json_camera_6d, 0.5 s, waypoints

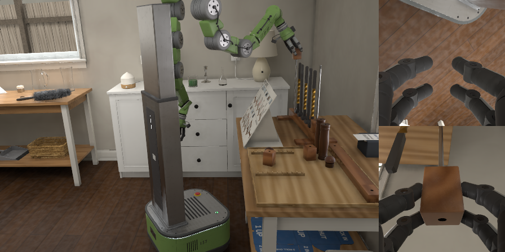R 617 -431 1943, 58 78 24, 2 -31 95, 35, tips 18 -25 146, 18 26 146, -18 26 146, -18 -25 146. L -94 93 2269, -26 95 14, -67 -8 -74, 20, tips 18 18 146, 18 -18 146, -18 -18 146, -18 18 146. Base. Camera 1402, -5 -95 -31
{"right": {"position": [0.617, -0.431, 1.943], "rotation": [-0.815, 0.544, 0.201, 0.025, -0.313, 0.949], "gripper": 0.035, "thumb": [0.018, -0.025, 0.146], "index": [0.018, 0.026, 0.146], "middle": [-0.018, 0.026, 0.146], "ring": [-0.018, -0.025, 0.146]}, "left": {"position": [-0.094, 0.093, 2.269], "rotation": [0.694, 0.287, -0.661, -0.670, -0.079, -0.738], "gripper": 0.020, "thumb": [0.018, 0.018, 0.146], "index": [0.018, -0.018, 0.146], "middle": [-0.018, -0.018, 0.146], "ring": [-0.018, 0.018, 0.146]}, "base": [0.000, 0.000, 0.000]}

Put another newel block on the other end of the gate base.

{"right": {"position": [0.625, -0.252, 2.002], "rotation": [-0.815, 0.544, 0.201, 0.024, -0.314, 0.949], "gripper": 0.021, "thumb": [0.018, 0.005, 0.132], "index": [0.018, -0.016, 0.125], "middle": [-0.018, -0.016, 0.125], "ring": [-0.018, 0.016, 0.125]}, "left": {"position": [-0.094, 0.093, 2.269], "rotation": [0.694, 0.287, -0.661, -0.670, -0.079, -0.738], "gripper": 0.020, "thumb": [0.018, 0.018, 0.146], "index": [0.018, -0.018, 0.146], "middle": [-0.018, -0.019, 0.147], "ring": [-0.018, 0.019, 0.147]}, "base": [0.000, 0.000, 0.000]}
